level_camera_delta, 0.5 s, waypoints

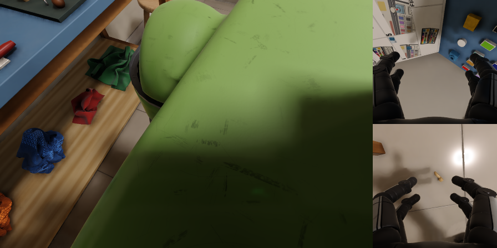R 22 770 551, 6 99 9, 85 0 -53, 61, tips 19 -39 147, 18 38 147, -18 38 147, -18 -38 147. L -647 32 -113, -70 66 -29, 72 64 -28, 125, tips 18 70 147, 18 -70 146, -18 -70 147, -18 70 147. Base. Head -77 66. Camera 931, 0 91 41, 100 0 0

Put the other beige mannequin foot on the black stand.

R525584493493583509507t500497500i500504500m500504500r500496500 L500500500500500500499i500500500m500500500 B500500500 E501500
